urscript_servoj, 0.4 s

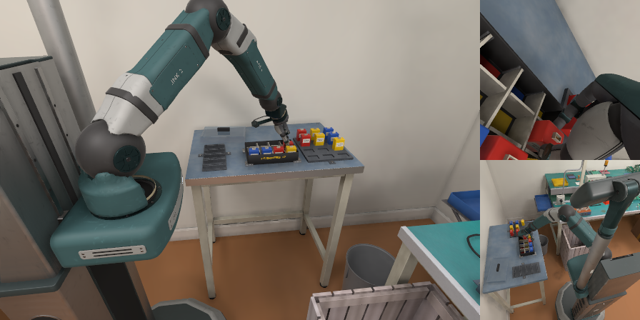R joints -46 47 91 1 -37, 528 469 58, 37 -14 -92, 27 96 -4, 12, tips 15 27 124, 15 65 125, 6 44 65. Torso joints 616. Base. Camera 263 -425 497, 7 87 -49, 100 -9 -3
servoj([-0.7990, 0.8193, 1.5938, 0.0197, -0.6470])
rq_move(223)
set_thumb([0.015, 0.027, 0.124])
set_index([0.015, 0.065, 0.125])
set_middle([0.006, 0.044, 0.065])
set_torso([0.616])
set_base([0.000, 0.000, 0.0000])

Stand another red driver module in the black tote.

servoj([-0.7996, 0.8185, 1.5934, 0.0206, -0.6467])
rq_move(210)
set_thumb([0.016, 0.024, 0.124])
set_index([0.015, 0.068, 0.125])
set_base([0.000, 0.000, -0.0003])
